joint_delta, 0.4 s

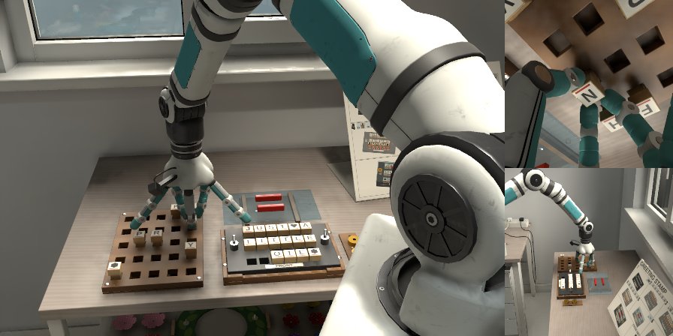R joints 35 56 85 0 40 26, 553 -346 778, 0 0 -100, 48 -87 0, 23, tips 0 -19 147, 111 -36 131, 11 15 148, -11 16 147, -111 -36 131. Torso joints 682. Base. Camera 100 367 1350, 35 -80 -48, -92 -40 -1

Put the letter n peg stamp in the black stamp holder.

R500476511500513500497t500502499i499501501m500499499r500500499l502501502 B500500500
